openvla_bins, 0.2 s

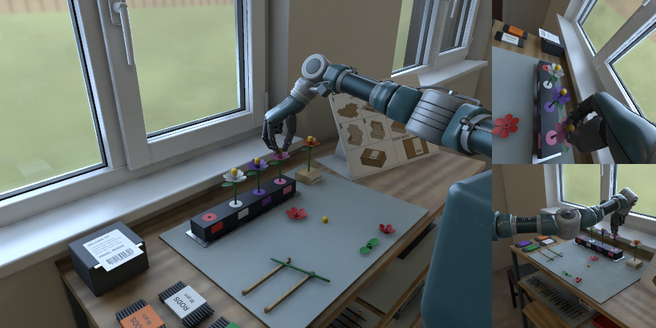R 93 -45 963, 3 92 40, -99 8 -11, 8, tips 14 35 124, 24 56 126, 7 59 125, -10 41 62, -22 40 55. Base. Camera 1329, -3 -91 -42

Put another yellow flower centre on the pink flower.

128 128 128 128 128 128 22 127 125 129 129 131 129 128 130 128 128 128 129 128 128 129 128 128 128
